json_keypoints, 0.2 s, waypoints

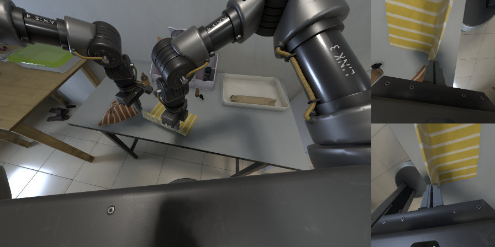R 395 8 107, -2 1 -100, 84 -53 -2, 4. L 504 179 106, -2 1 -100, -84 54 2, 2. Base. Head -5 58. Camera 120 -7 559, 53 -5 -85, -9 -100 0
{"right": {"points": [396.8, 6.3, 227.3, 384.8, 14.1, 107.6, 404.8, 1.5, 107.1]}, "left": {"points": [506.4, 177.5, 226.2, 494.8, 184.7, 106.4, 513.6, 172.6, 106.0]}, "base": [0.0, 0.0, 0.000], "head": [-0.089, 1.011]}

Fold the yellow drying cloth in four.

{"right": {"points": [410.6, -3.2, 226.0, 398.8, 4.2, 106.4, 415.7, -6.6, 105.7]}, "left": {"points": [521.8, 167.4, 225.5, 509.6, 175.9, 106.0, 526.4, 165.1, 105.2]}, "base": [-0.1, 0.0, 0.000], "head": [-0.090, 1.010]}
